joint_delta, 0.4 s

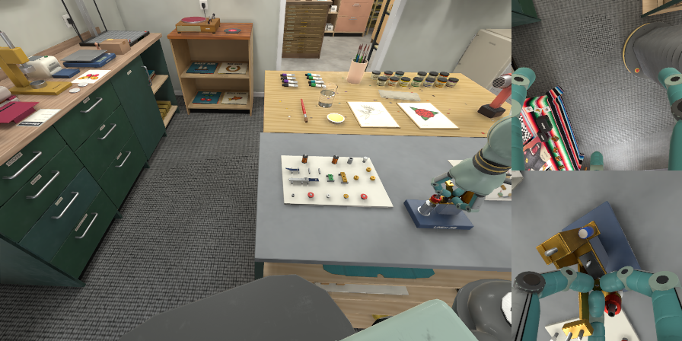R joints 67 104 -79 106 104 -87 -69, 283 -649 94, 9 -22 -97, -16 96 -23, 10, tips 0 -12 132, 11 6 132, -11 6 132. L joints 3 135 5 100 -79 109 -115, 336 443 398, 0 0 -100, 0 -100 0, 142, tips 0 82 147, 71 -41 147, -71 -41 147. Torso joints 409. Base. Head -18 45. Camera 100 -26 567, 67 -22 -71, -31 -95 0

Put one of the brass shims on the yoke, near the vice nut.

R499498496498495507499490t500502498i497499498m503498498 B500500500 E501500
